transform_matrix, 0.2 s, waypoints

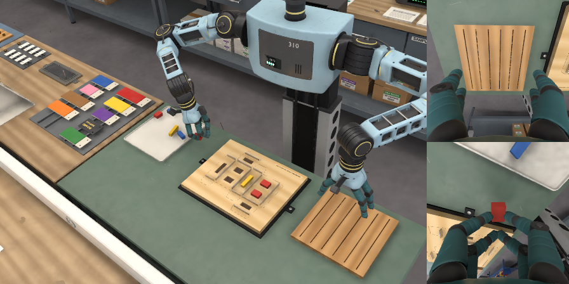R 329 -217 70, -9 25 -97, -95 -30 1, 15, tips 19 -15 130, 19 17 131, -19 4 130, -19 -5 130. L 414 355 152, 0 0 -100, -8 -100 0, 112, tips 18 66 131, 19 -66 131, -19 -66 131, -19 66 131. Base. Camera 1202 594 1124, -55 -48 -68, -58 81 -10
right matrix: 0.284 -0.955 -0.088 0.329 -0.923 -0.297 0.246 -0.217 -0.261 0.011 -0.965 0.070; gripper: 0.015; thumb: 0.019 -0.015 0.130; index: 0.019 0.017 0.131; middle: -0.019 0.004 0.130; ring: -0.019 -0.005 0.130
left matrix: 0.997 -0.080 -0.003 0.414 -0.080 -0.997 -0.004 0.355 -0.003 0.004 -1.000 0.152; gripper: 0.112; thumb: 0.018 0.066 0.131; index: 0.019 -0.066 0.131; middle: -0.019 -0.066 0.131; ring: -0.019 0.066 0.131
base: 0.000 0.000 0.000

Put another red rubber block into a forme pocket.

right matrix: 0.187 -0.981 -0.054 0.361 -0.948 -0.195 0.253 -0.153 -0.259 0.004 -0.966 0.070; gripper: 0.001; thumb: 0.019 0.006 0.119; index: 0.019 -0.018 0.110; middle: -0.019 -0.026 0.108; ring: -0.019 0.025 0.108
left matrix: 0.997 -0.080 -0.004 0.414 -0.080 -0.997 -0.005 0.356 -0.003 0.005 -1.000 0.152; middle: -0.019 -0.065 0.131; ring: -0.019 0.065 0.131
